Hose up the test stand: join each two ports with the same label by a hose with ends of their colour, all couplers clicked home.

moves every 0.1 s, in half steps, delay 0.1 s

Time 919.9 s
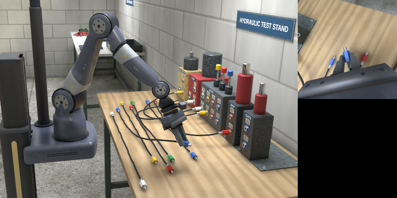C517 R534645571542587473446500416020e453535605

R563504533498464500500
R563508533498462500500
R561512532500462500500
R561516530500464500500
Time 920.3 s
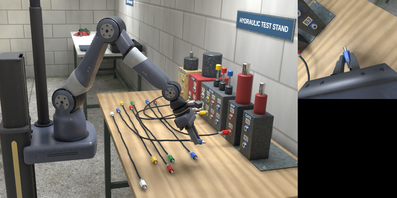C517 R548646579548587485471500404020e460539604

R561518528500464500500
R562522527500464500500
R560522522500464498500
R558520522500464498500
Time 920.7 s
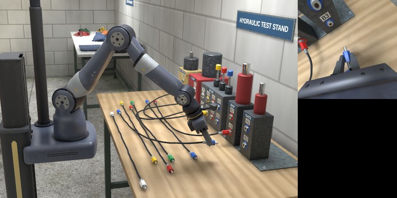C517 R563651585549587499498500400020e470547602

R556518520500468500500
R552512518500478500500
R545506513500488500500
R533502509
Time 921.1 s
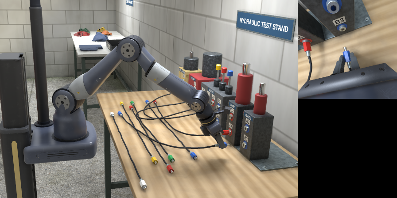C517 R576655590548587511521500402020e479557600

R521500506
R512498503500500498500
hold
hold
